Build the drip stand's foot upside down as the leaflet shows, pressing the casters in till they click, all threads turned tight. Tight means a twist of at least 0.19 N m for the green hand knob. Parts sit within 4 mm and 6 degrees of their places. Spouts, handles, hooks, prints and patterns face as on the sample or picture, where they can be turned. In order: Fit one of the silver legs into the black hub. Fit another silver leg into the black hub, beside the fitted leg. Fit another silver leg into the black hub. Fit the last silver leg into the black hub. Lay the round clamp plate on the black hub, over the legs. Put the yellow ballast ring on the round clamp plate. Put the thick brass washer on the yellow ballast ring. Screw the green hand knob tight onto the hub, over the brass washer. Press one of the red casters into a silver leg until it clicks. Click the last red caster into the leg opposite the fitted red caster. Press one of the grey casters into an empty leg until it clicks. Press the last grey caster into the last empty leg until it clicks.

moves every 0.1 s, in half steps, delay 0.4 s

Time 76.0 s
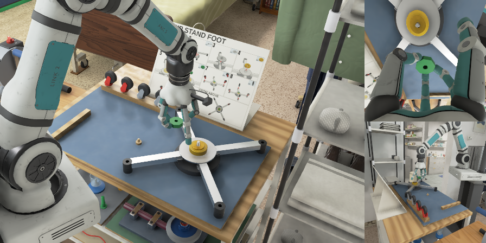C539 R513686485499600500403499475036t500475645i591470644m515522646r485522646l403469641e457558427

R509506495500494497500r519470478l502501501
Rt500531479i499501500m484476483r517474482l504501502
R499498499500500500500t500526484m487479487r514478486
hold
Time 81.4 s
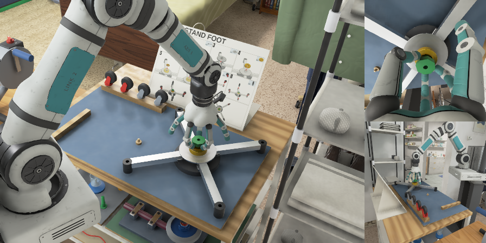C539 R522697482500600500509500400044t500470647i589472646m518524646r482524647l411471645e467565431

R500498497500392500500i510497492l495499496
R500498497500392500500i508498494
R500498497500392500500l496499496
R500498497500392500500i502499498
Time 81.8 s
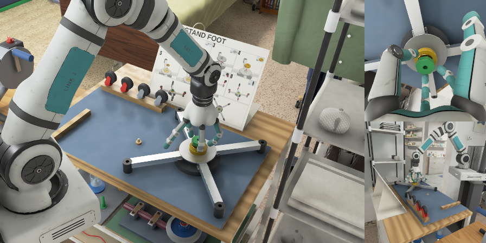C539 R523697482500600500584500445055t500465647i605466636m521529646r479529647l393465635e467565431

R500498497500392500500l497499497
R500498497501392499500i502499498l498499498
R499498499501392499500
R500498497499392499500l496499496
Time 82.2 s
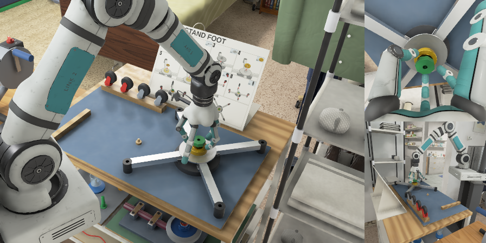C539 R523697482500600500598500522055t500465647i612464630m521529646r479529647l390465632e467565431

R500498497499392499500i501500499
R499498499500392500500
R497498497500392500500
R500498497500392500500l496498496
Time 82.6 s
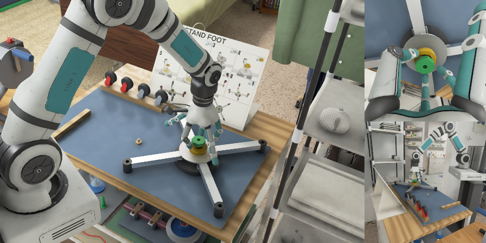C539 R523697482500600501561499579055t500465647i612463629m521529646r479529647l390464632e467565431

R500498497500392500500
R500498497501392499500l497499497
R500498497501392499500l500500499
R500498497500394500500
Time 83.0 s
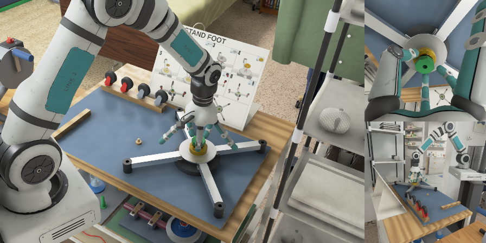C539 R523697482500600500476500597055t500465647i613463629m521529646r479529647l389464631e467565431

R500500497499394499500
R500498497500392497500
R497498497500392500500t500503500m499499501r502497500
R497498497500392500500t500506500m497496501r504495500
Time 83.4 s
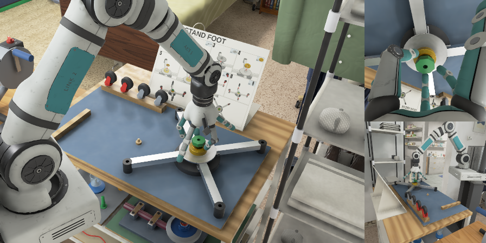C539 R523696482500600501419500559055t500465647i613463629m521529646r479529647l388464629e467565431

R500498497500406500500t500505500m495493500r506492500
R500498497500444500500t500505500m497495500r503495500
R500498497t500505500m496495500r503495500
Rt500502499m499499499r501498499
